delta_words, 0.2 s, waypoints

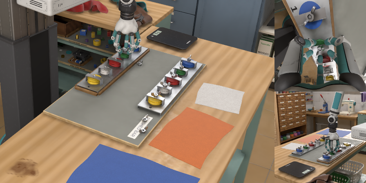R 9 926 1840, 1 100 0, -9 0 -100, 47, tips 0 -32 146, 31 -10 147, 19 25 146, -18 25 147, -30 -10 146. Camera 997, 4 53 85, 100 -7 0

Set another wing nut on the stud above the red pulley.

R left 1 up 8 near 1 close 2t500502500i498500500m499499500r501499500l502501500
